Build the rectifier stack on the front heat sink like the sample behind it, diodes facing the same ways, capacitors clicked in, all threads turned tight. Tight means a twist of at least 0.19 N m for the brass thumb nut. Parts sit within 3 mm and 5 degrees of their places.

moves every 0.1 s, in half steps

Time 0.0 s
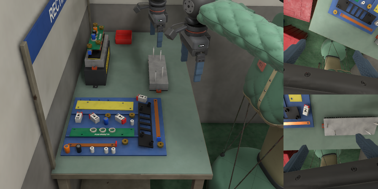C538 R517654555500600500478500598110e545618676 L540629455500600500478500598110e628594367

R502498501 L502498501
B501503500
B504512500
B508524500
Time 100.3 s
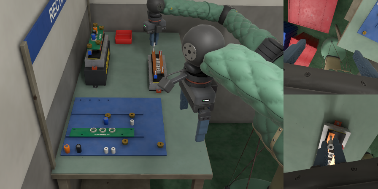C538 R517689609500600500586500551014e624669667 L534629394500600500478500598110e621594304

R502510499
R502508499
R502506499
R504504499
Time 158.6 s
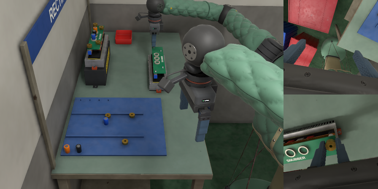C538 R517688609500600500498500600022e624668667 L534629394500600500478500598110e621594304

R504500499501500502500
R504504500
R504506500
R502506499
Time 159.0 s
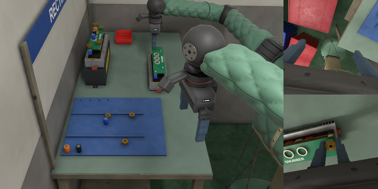C538 R517690609500600500498500600022e625668667 L534629394500600500478500598110e621594304

R502506499
hold
R502500499
hold
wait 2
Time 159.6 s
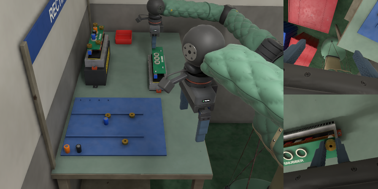C538 R517691609500600500498500600022e625668667 L534629393500600500478500598110e621594304

R504498499500528500500e491504499
R504498499500558500500
R504498499500584500500
R504498499500604500500e493496498
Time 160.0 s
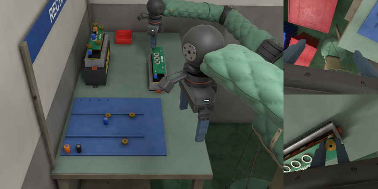C538 R517691609500600500526500597022e625669667 L534629393500600500478500598110e621595304

R504498499500612500500
R504498499500614500500
R504498499500616500500e491498499
R504498499500612500500
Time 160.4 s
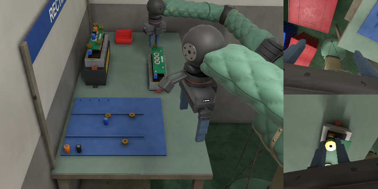C538 R517691609500600500593500537022e625669667 L534629393500600500478500598110e621594304

R504498499500612500500
R504498499500614500500e493496498
R504498499500614500500
R503498497500616500500
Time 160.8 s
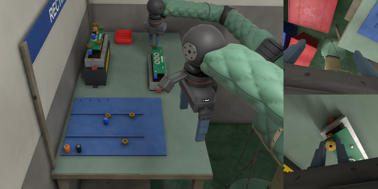C538 R518691609500600500590500457022e625669667 L534628394500600500478500598110e621594304

R503498497500614500500e491498499
R503498497500614500500
R503498497500614500500
R503498497500614500500e494498500
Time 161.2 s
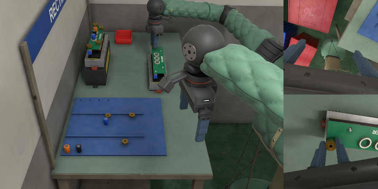C538 R518691609500600500538500407022e625668667 L534629394500600500478500598110e621594304

R503498497500612500500
R503498497498614501500
R503498497498614501500e497498499
R503498497500614500500
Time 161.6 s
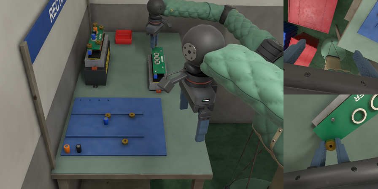C538 R518691609500600500457500410022e625669667 L534629394500600500478500598110e621594304

R501498497500616500500
R501498497500614500500e489502500
R501498497500612500500
R501498497498614501500
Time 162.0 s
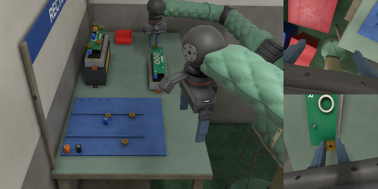C538 R518691609500600500402500483022e625669667 L534629393500600500478500598110e621595304

R502498499500614500500
R502498499500612500500e493496498
R502498499500596500500
R502498499500572500500
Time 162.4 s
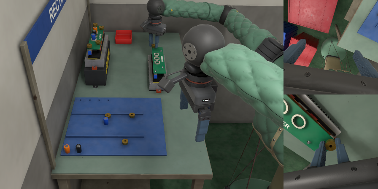C538 R517691609500600500414500551022e625668667 L534628393500600500478500598110e621593304

R502498499500542500500
hold
hold
hold
R504498499500500500510
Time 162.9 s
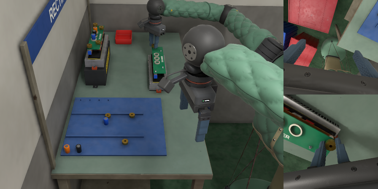C538 R517691609500600500430500571022e625668667 L534629393500600500478500598110e621594304

hold
hold
hold
R501496497500484500500
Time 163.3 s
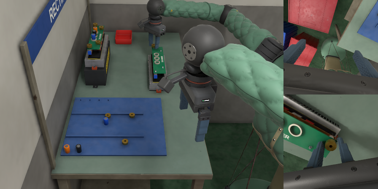C538 R517691609500600500430500571032e625668667 L534629394500600500478500598110e621594304

R501496497500458500500e489498500
R502496499501430502500
R502494499501408502500
R502492499500396500500e491498499
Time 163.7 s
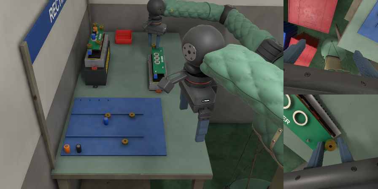C538 R517691609499600500405499532032e625668667 L534628393500600500478500598110e621594304

R504496499502388499500e489502498
R504496499502388499500
R504496499500388500500
R502498499500390500500e493498498
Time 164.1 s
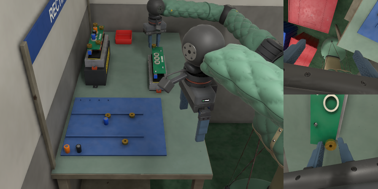C538 R518691609500600500412500453032e625668667 L534629394500600500478500598110e621594304

R502496499501392502500
R501494497501390502500
R504498499500390500500e494498500
R502496499500388500500
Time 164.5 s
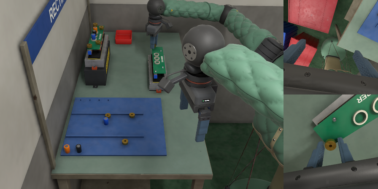C538 R518691609499600500463500407032e625668667 L534629394500600500478500598110e621594304

R502496499502388499500e491500499
R501494497502388499500
R504496499500390500500
R504498499500388500500e494500500
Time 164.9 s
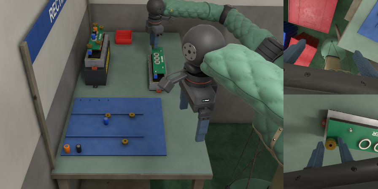C538 R517691609500600500542500409032e625668667 L534629394500600500478500598110e621594304

R502496499500390500500
R502496499500390500500
R501496497500388500500e493498498
R504496499500390500500
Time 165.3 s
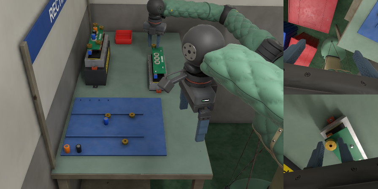C538 R518691609500600500595500468032e625669667 L534628394500600500478500598110e621594304

R502494499500388500500
R504500499500388500500e494498500
R501496497500388500500
R502496499500388500500e491500499
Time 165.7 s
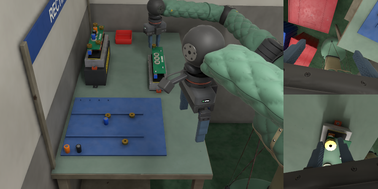C538 R518691609500600500583500556032e625669667 L534629393500600500478500598110e621594304

R502494499500388500500
R504496499500388500500
R503496497503396501500e491496499
R501496497501412502500
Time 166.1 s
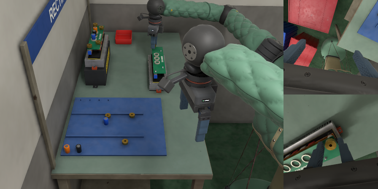C538 R518691609500600500518500598032e625669667 L534629394500600500478500598110e621594304

R502498499500436500468
R502498499500468500500
hold
R504496499500500500500
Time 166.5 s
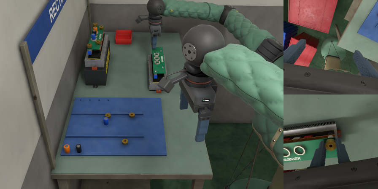C538 R517691609500600500489500599023e625669667 L534629394500600500478500598110e621594304

hold
hold
R502496499500510500500
R502496499500534500500e489500498
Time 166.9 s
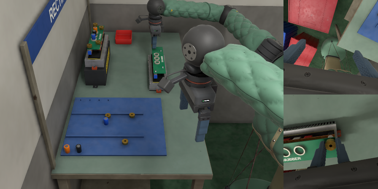C538 R518691609500600500491500600022e625669667 L534629393500600500478500598110e621594304

R502496499500564500500
R502496499500588500500
R502496499500602500500e491496499
R504496499500608500500
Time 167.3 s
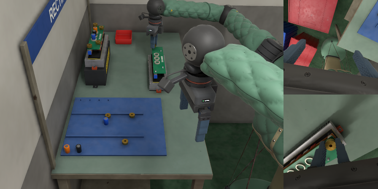C538 R518691609500600500549500587022e625669667 L534629393500600500478500598110e621594304

R504496499500610500500
R504496499500610500500e493496498
R504496499500610500500
R501496497500608500500e491498499
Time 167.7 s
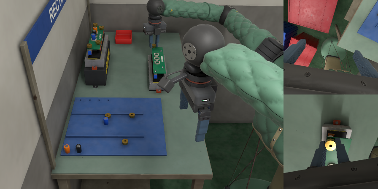C538 R518691609500600500597500524022e625669667 L534628394500600500478500598110e621593304

R504496499500610500500
R504496499500612500500
R504496499500612500500e494496500
R504496499500612500500
